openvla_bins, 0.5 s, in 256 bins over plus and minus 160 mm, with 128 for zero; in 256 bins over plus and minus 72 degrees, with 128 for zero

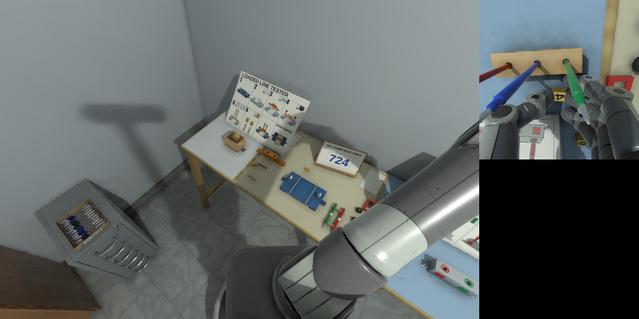R 648 247 840, 0 61 79, -71 -56 43, 14, tips 0 -19 175, 30 15 177, 0 18 178, -30 15 177. Base. Camera 846, 0 -61 -79

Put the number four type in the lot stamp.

128 119 115 128 128 128 1 128 128 128 128 128 128 128 128 128 128 128 128 128 128 128
